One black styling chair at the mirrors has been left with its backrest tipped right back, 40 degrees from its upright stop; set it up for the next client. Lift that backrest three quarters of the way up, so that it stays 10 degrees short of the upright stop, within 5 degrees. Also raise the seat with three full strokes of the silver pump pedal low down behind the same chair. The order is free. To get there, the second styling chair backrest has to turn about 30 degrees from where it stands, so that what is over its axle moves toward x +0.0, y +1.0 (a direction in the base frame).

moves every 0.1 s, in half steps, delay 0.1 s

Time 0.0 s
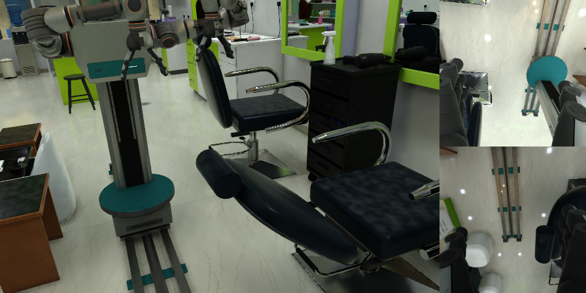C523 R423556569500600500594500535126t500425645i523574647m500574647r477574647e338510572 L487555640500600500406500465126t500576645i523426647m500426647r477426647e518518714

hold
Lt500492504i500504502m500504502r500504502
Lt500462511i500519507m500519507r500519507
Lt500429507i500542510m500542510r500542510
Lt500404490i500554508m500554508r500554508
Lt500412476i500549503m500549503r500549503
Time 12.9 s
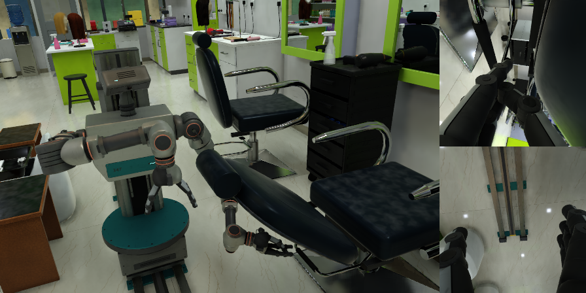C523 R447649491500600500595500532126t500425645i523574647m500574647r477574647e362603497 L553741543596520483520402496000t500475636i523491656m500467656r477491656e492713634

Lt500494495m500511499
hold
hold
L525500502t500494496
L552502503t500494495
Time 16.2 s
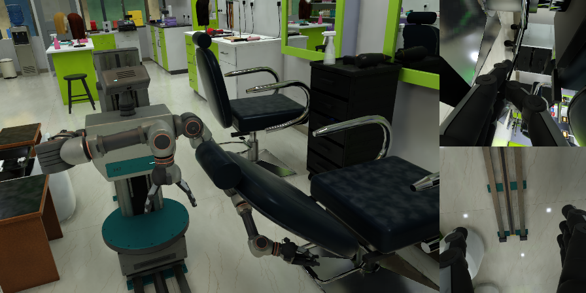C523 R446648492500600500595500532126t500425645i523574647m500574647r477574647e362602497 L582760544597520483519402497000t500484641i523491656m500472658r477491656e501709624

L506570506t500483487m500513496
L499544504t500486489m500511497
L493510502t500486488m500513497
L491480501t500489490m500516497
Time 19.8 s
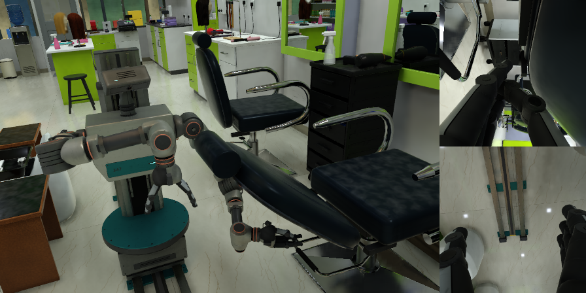C523 R447649491500600500595500532126t500425645i523574647m500574647r477574647e362602497 L559723538599501484500400493000t500481638i523491656m500468658r477491656e497711630

L424426476502498475500m500507500
L424428474504498476500t500489491
L426428475503498478500
L427428478502500475500t500487490
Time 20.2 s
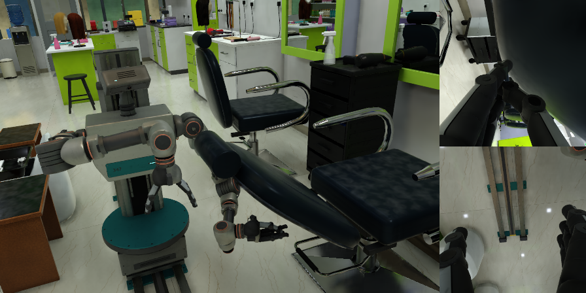C523 R447649491500600500595500532126t500425645i523574647m500574647r477574647e362602497 L542707532598485485484402491000t500481638i523491656m500467658r477491656e494713625

L426426475502500475500
L428426476504498476500t500489491
L430426476502498475500t500488490
L430428476503500473500t500490492m500509499
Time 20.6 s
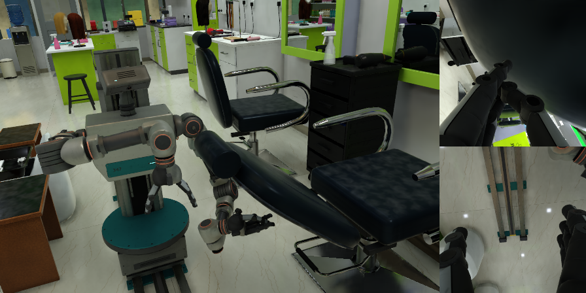C523 R447649491500600500595500532126t500425645i523574647m500574647r477574647e362602497 L526691527594469485467406489000t500479638i523491656m500465658r477491656e491714617

L431426474503500473500t500489491m500509499
L432424477503498473500t500491493m500510499e504494457
L434426478503500472500t500488491m500511499
L434426476505500472500t500486489m500511498
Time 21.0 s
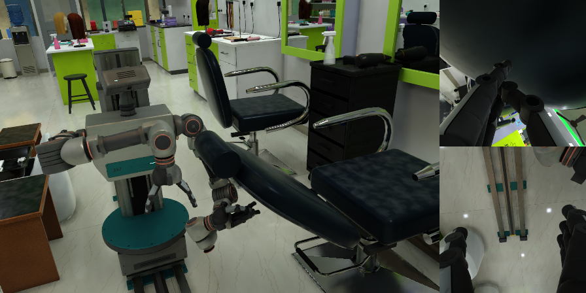C523 R447649491500600500595500532126t500425645i523574647m500574647r477574647e362603497 L510674522586452484450415486000t500480639i523491656m500465658r477491656e490713609

L435424474503500472500t500489492
L437422474504498470500t500487490m500509498
L440424478504498470500t500491493m500511498
L449432481503500473500t500494495m500515497
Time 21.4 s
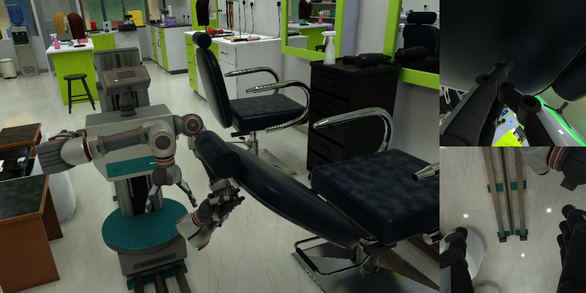C523 R447649491500600500595500532126t500425645i523574647m500574647r477574647e362603497 L496657516574435484433428483000t500475637i523491656m500466656r477491656e490711599

L461448485503500478500t500492494m500513498
L480472491503500486500t500491492m500511499
L495492496t500494494
Lt500494494
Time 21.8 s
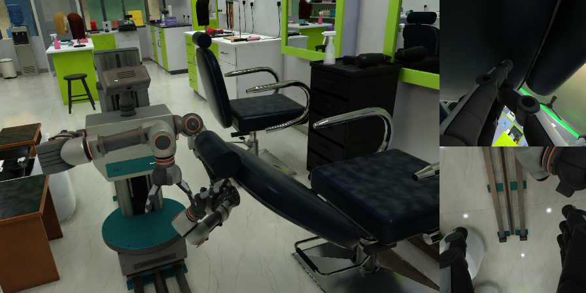C523 R447649491500600500595500532126t500425645i523574647m500574647r477574647e362603497 L489647514566427482425437482000t500474636i523491656m500467656r477491656e491709594

hold
Lm500512500
Lt500494494
L504496501
L509486505m500513499e515494501
L515482507t500494494
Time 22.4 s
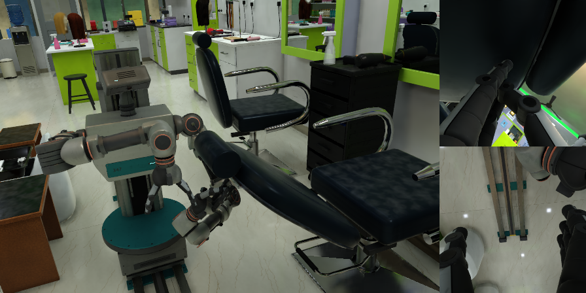C523 R447649491500600500595500532126t500425645i523574647m500574647r477574647e362603497 L489647514565426482424437482000t500475636i523491656m500467656r477491656e492709594

L515482505t500493494
L511482504499500502500m500510499
L509482503t500493494
L513478504499500504500t500493493m500510500
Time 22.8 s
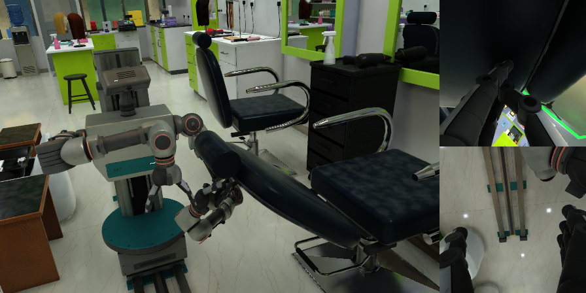C523 R447649491500600500595500532126t500425645i523574647m500574647r477574647e362603497 L491644515566427482425437482000t500476637i523493655m500468656r477491656e495708594

L519472506499500504500t500493493i500497501m500513500
L525464508497500503500t500494494i500495501m500516499
L532454511495498503500m500519499
L540442513495498503500t500493494i500494501m500521498
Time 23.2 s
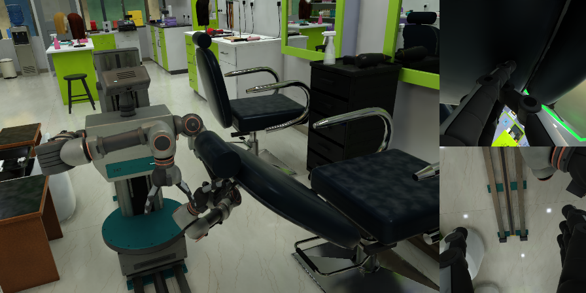C523 R446649491500600500595500532126t500425645i523574647m500574647r477574647e361603497 L492643515569430482428433483000t500475636i523496654m500467656r477491656e492708593

L545434517495498503500i500491502m500523497
L551428519494498504500t500493495i500492502m500526496
L558424522494498504500t500492494m500530495e534476488
L563418526494498506500i500491502e539472486
